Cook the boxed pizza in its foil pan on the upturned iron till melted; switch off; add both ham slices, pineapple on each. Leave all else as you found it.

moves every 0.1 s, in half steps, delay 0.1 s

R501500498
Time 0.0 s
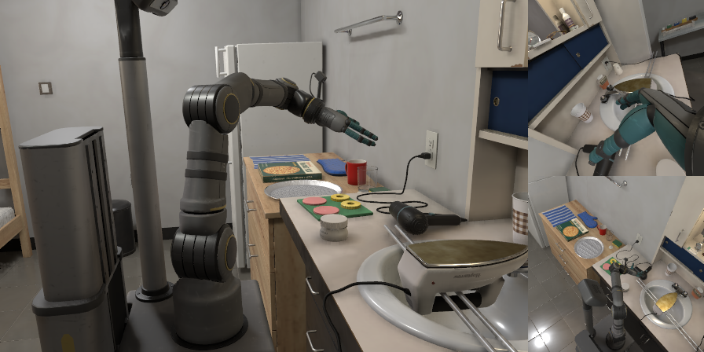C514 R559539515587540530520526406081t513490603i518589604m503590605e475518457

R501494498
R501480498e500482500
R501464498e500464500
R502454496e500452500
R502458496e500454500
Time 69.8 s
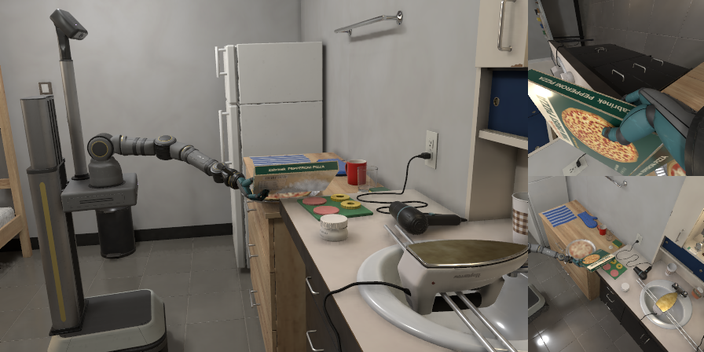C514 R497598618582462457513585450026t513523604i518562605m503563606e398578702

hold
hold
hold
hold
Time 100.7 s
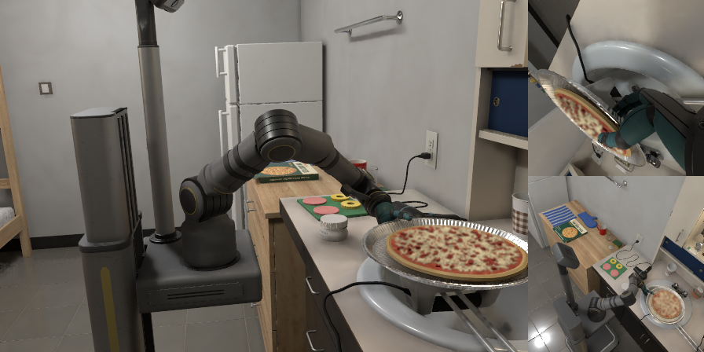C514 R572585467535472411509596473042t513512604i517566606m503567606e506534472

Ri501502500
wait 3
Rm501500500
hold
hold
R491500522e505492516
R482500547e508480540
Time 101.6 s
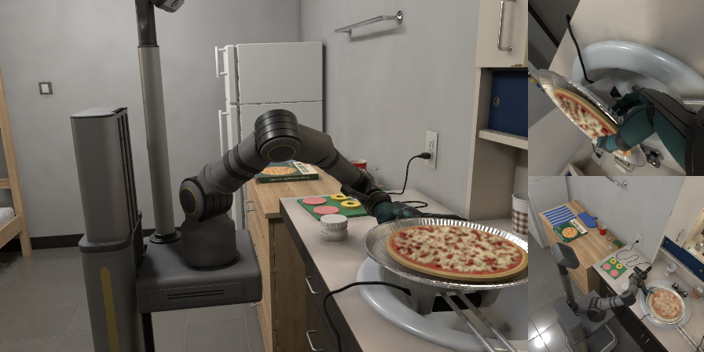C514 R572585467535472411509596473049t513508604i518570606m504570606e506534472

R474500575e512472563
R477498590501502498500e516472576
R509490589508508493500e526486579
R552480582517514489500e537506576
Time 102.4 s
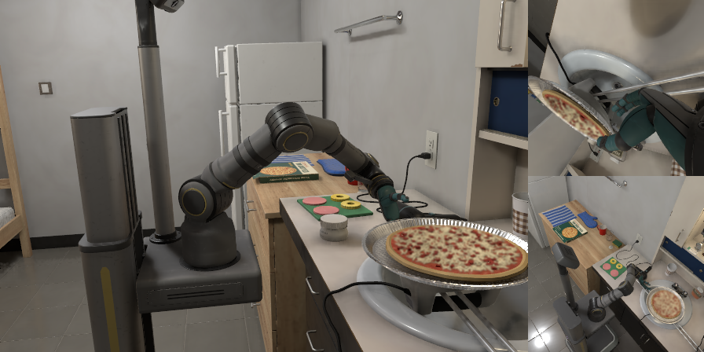C514 R579582487525479405514597482049t513508604i518570606m504570606e513533490

R569480516516512491500e531542535
hold
hold
hold
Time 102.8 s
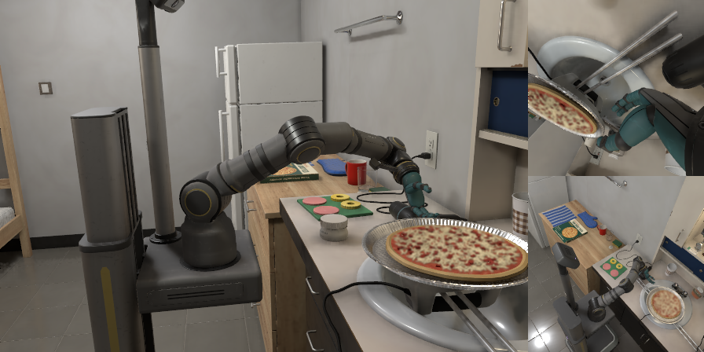C514 R592578491515489402519598492049t513508604i518570606m504570606e520541497

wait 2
Ri500501500
Rt513507501i500508499m500503500
Rt536526494i502524494m500513501
Rt546546481i503540484m500535497
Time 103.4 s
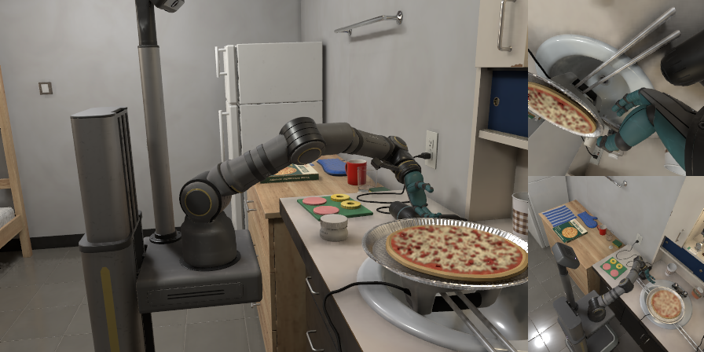C514 R593578491515489402519598492049t515509605i518571606m504571606e520541497

Rt533559466i504541478m500547487
Rt503558461m500540484
Rt488540472
Rt492517486i501504496m500509493
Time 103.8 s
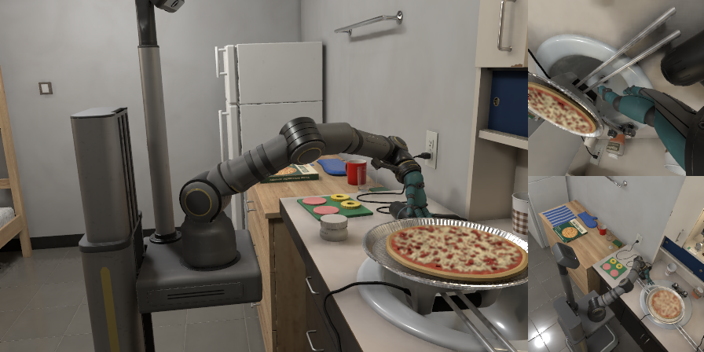C514 R593578491515489402519598492037t562566576i522616586m504616597e520541497

Rt496504497i501498502m500499501
Rt496494508i501489510m500458516
Rt489488514i502483514m501418498
Rt481484515i502480514m501418465
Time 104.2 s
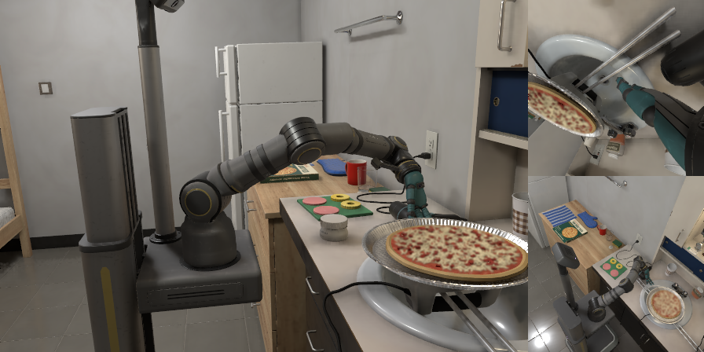C514 R593578491515489402519598492020t551583565i523616586m504616598e520541497

Rt481489508m500449450
Rt486492503
Rt493498499i500494503
Rt498497501m500500494
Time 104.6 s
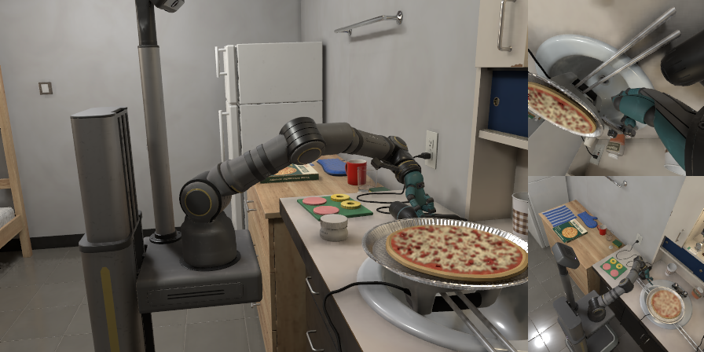C514 R593578491515489402519598492000t530569579i525597600m505533560e520541497

R500502496m500501496
R502514479498504499500
R503528456496510498500
R504546429492516498500t499499500
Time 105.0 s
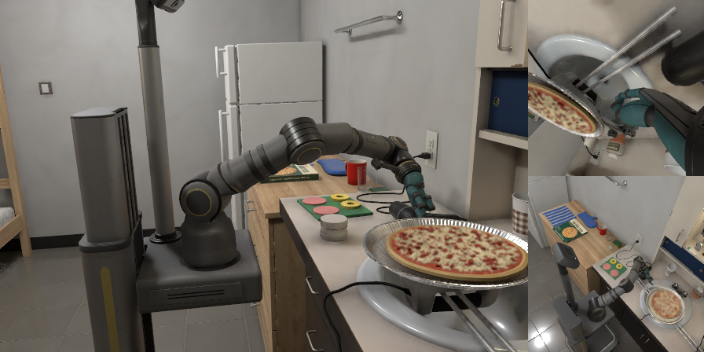C514 R593579490515489402519598492000t528566579i525593602m505534554e520541497

R505556410488520496500
R502556397484522496500
R498550393481524497500e514544474
R490538395479522498500
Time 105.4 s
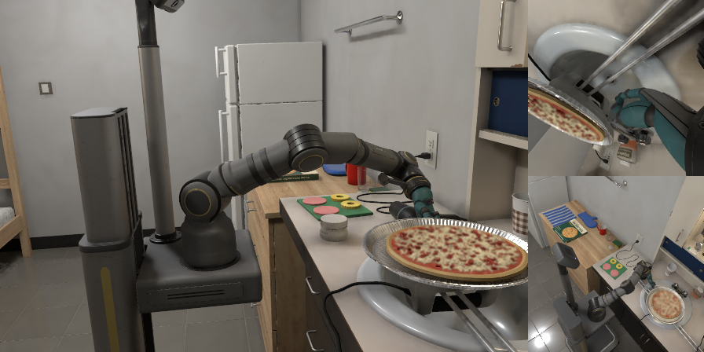C514 R593586479506484402520597485000t527565579i525593602m505534554e522545494

R485528399479518498500
R485518413480512499500
R490512425483506498500
R495508450
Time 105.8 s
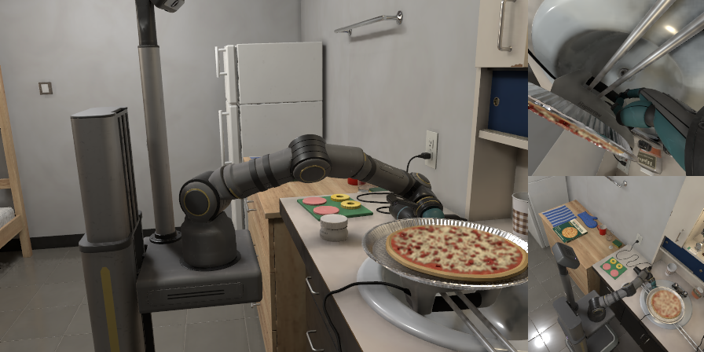C514 R591591463495473404519594472000t527565579i525593602m505534554e523550490

R499504472494500499500
hold
hold
hold
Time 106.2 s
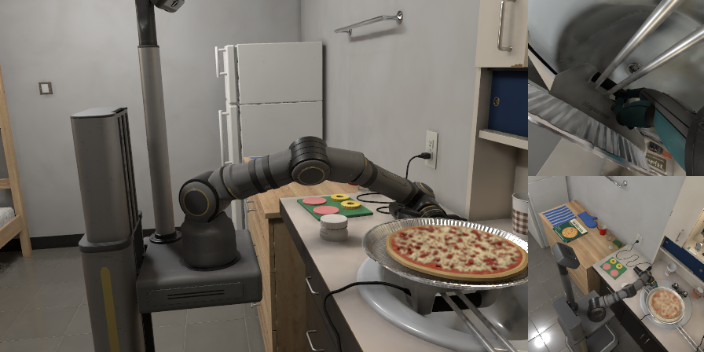C514 R591591457494468405519593468000t527565579i525593602m505534554e523551488

hold
R502498492
R504498488
R505498487
hold
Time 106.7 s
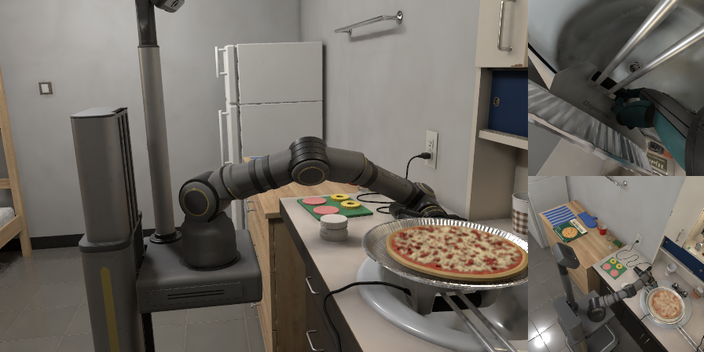C514 R591591456494468405519593468000t527565579i525593602m505534554e523551488

hold
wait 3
R499500497
hold
hold
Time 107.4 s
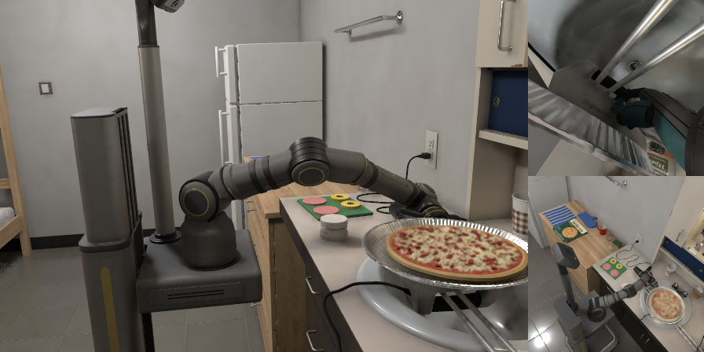C514 R591591455494468405519593468000t527565579i525593602m505534554e523551488

R501498498
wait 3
R501500498
hold
hold
Ri499500500
hold
hold
R499500497
R502500496i499499500
R506500497
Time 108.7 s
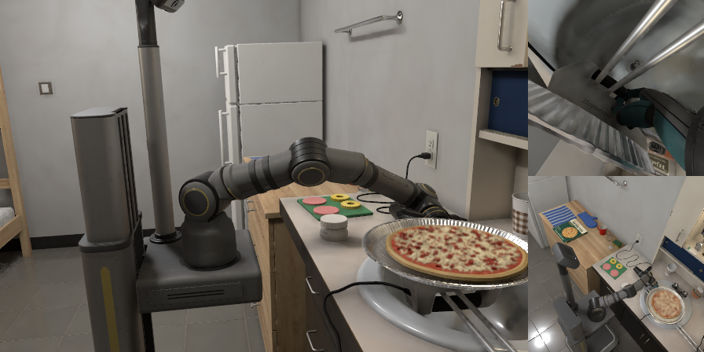C514 R591591455494468405519593468000t527565579i524592602m505534554e523551488

R513500500
R518498500i499499501
R522498501i499500501
R522500498i499499501
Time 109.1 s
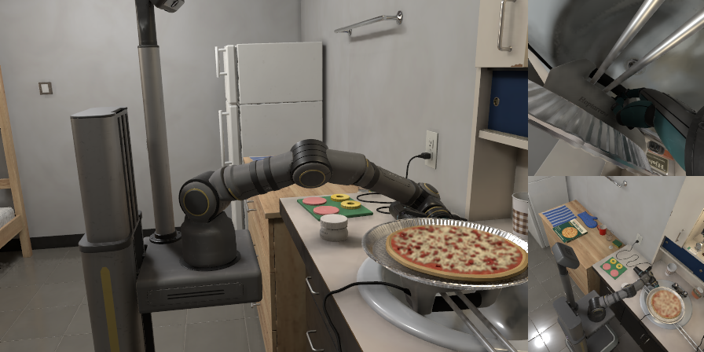C514 R593591455494468405519593468000t527565579i525592602m505534554e524553489

R523500494i499500500
R521500491
R520498488
R515498490
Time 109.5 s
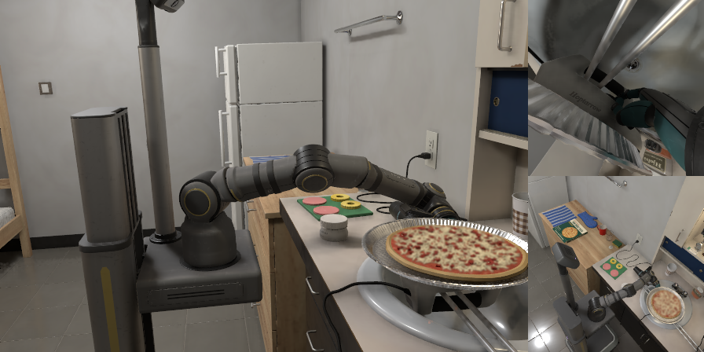C514 R596592455494469405519593468000t527565579i524592602m505534554e525556491

hold
hold
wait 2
R504498502
R503498506i501500500
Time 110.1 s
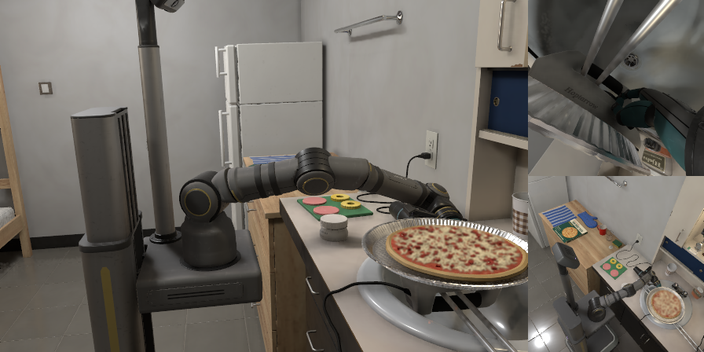C514 R598591454494468405519593468000t527565579i523592602m505534554e526558492

R493500512
R477500517e493480487
R462500512e485464474
R454498501e480458465
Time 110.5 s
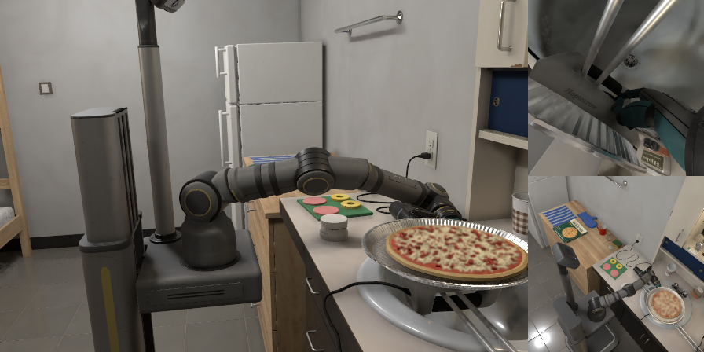C514 R597592456494468405519593468000t527565579i524592602m505534554e526557492

R464498492
R479500489
R491500491
R499500493
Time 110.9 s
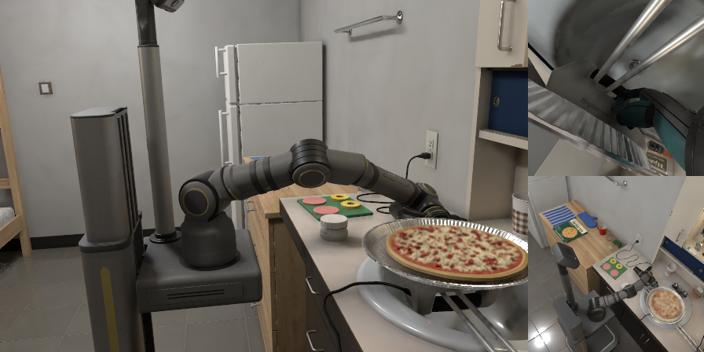C514 R592591455494468405519593468000t527565579i524592602m505534554e523552488

R506500497
R512500499
R518500500
R521500500
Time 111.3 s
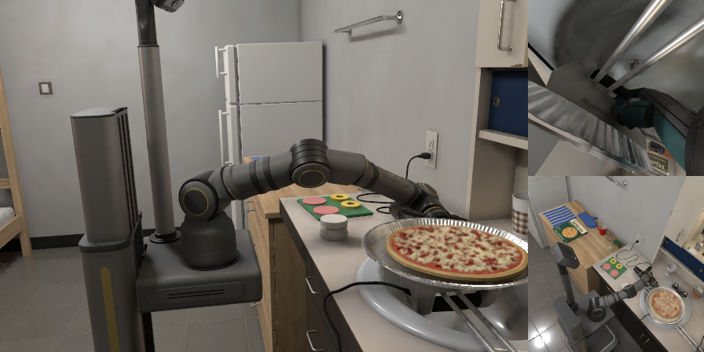C514 R592591455494468405519593468000t527565579i525592602m505534554e523552488

R522498496
R523498494i498501500
R523498492
R520498488i498501499
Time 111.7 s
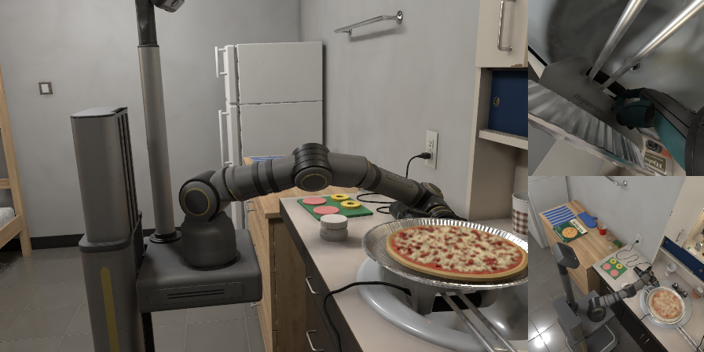C514 R595591455494469405519593468000t527565579i525592602m505534554e525555490

R515500490
hold
hold
Ri501499501
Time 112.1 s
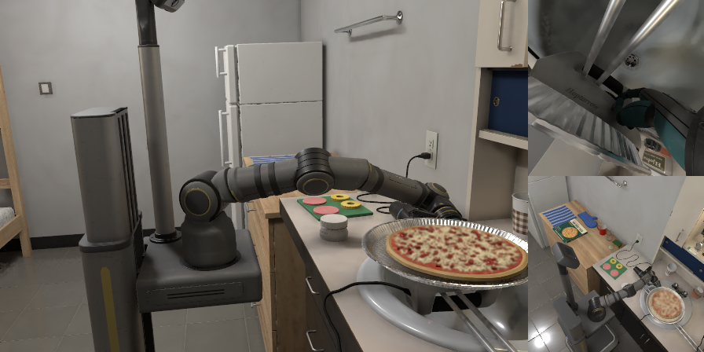C514 R598591454494469405519593468000t527565579i523592601m505534554e526558491

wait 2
R502498501i501501500
R502498505i501501500
R491498513
R477500517i501500500
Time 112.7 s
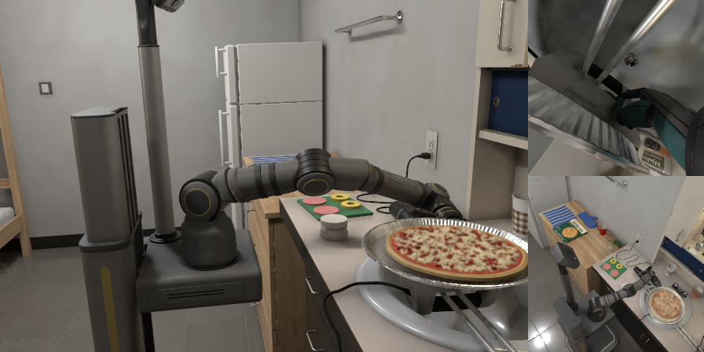C514 R598591454494468405519593468000t527565579i524593602m505534554e526558492

R462500512
R454500501i500499500
R462500491
R477500488
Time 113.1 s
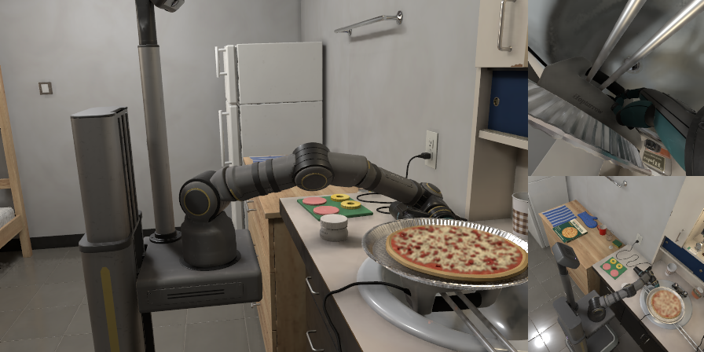C514 R594591456494468405519593468000t527565579i525593602m505534554e524554490

R491498491
R501498494
R508498498
R513500500
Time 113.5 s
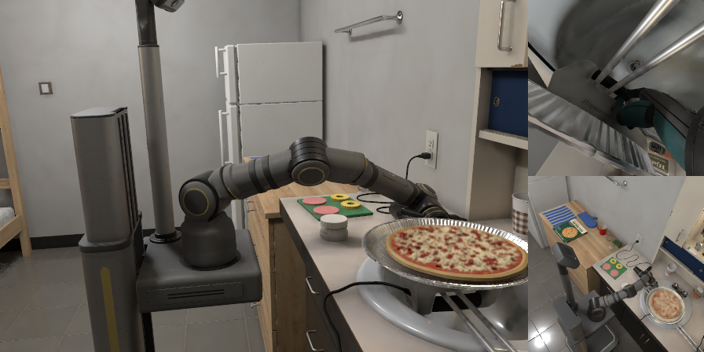C514 R591591455494468405519593468000t527565579i524592602m505534554e523551488

R518500500
R521500500
R522500496i498500500
R523498494i498501500
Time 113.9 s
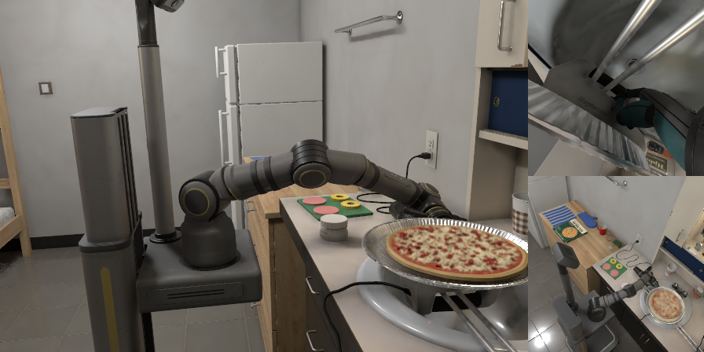C514 R593591455494468405519593468000t527565579i525592602m505534554e524553489

R522498489i498501500
R520498488
hold
hold
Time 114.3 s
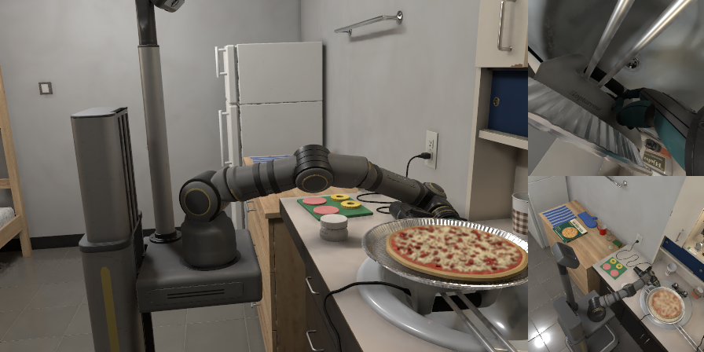C514 R597591455494469405519593468000t527565579i523593602m505534554e525556491

R503500495
hold
Ri501500500
hold
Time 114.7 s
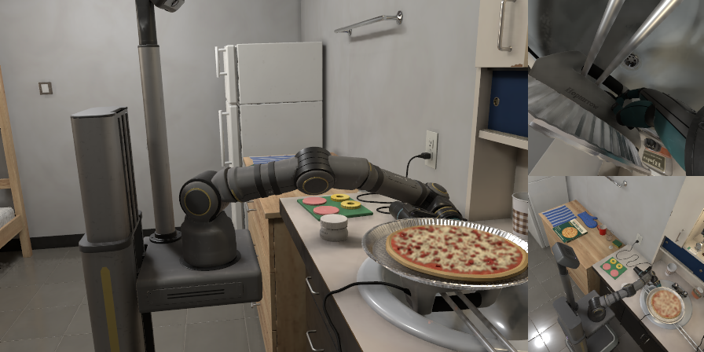C514 R598591454494469405519593468000t527565579i523593602m505534554e526557492

hold
R504498502i502500500
R505498512
R498496529502500501500e502504505
R488494548508498502500
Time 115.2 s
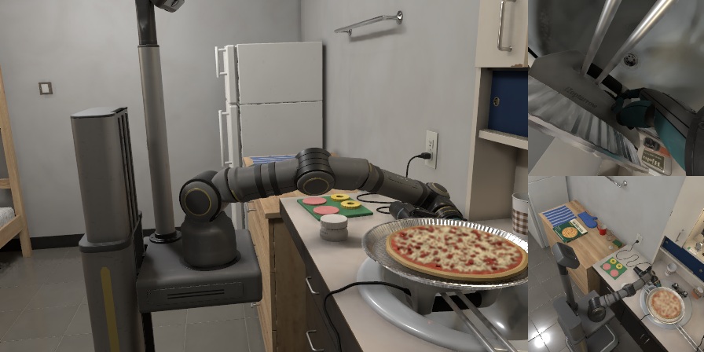C514 R598591455494468405519593468000t527565579i525593602m505534554e526558492

R476490571515496501500
R470482591520490501500i499500500
R471470607523484503500
R475458616525478504500
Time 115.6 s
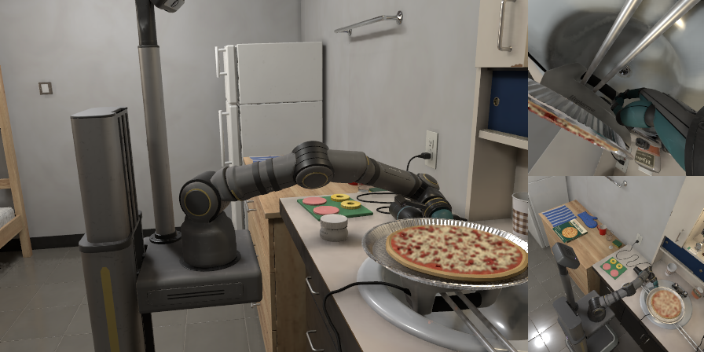C514 R595590465497475403519595475000t527565579i524593602m505534554e525554492

R482442615523476503500e476438512
R488432607520476504500e476446515
R493434589516480504500e483460516
R496444571512484502500
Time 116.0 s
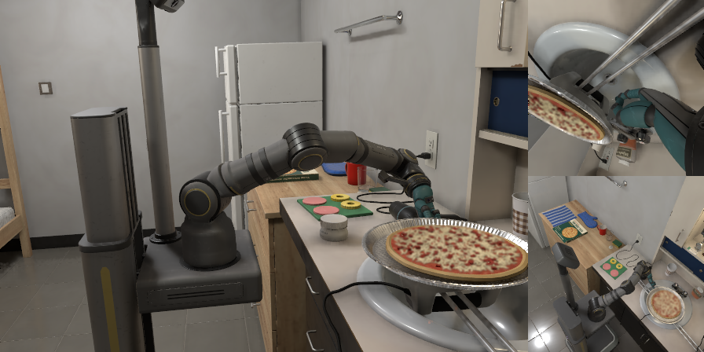C514 R593582482510487401520597489000t527565579i524593602m505534554e521544494

R497464544
R499480524
R500492509502498501500
hold
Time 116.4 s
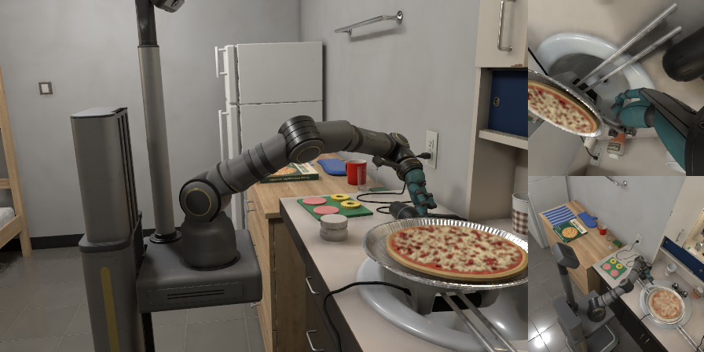C514 R593577490515491402519598494000t527565579i524593602m505534554e519540496

hold
hold
hold
hold
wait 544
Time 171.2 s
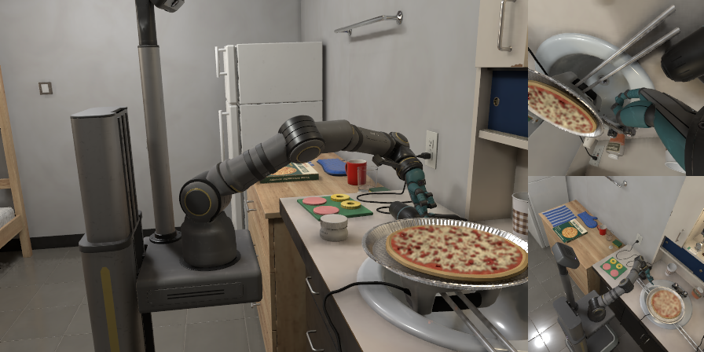C514 R593577490515492402519598495000t527565579i524593602m505534554e519540496

hold
hold
hold
hold
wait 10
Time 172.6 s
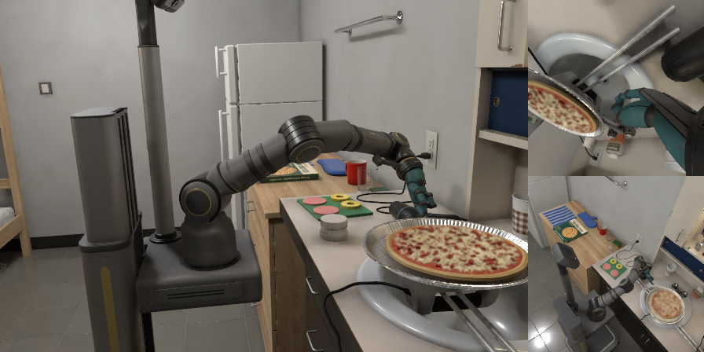C514 R593577490515492402519598495000t527565579i524593602m505534554e519540496

hold
hold
hold
hold
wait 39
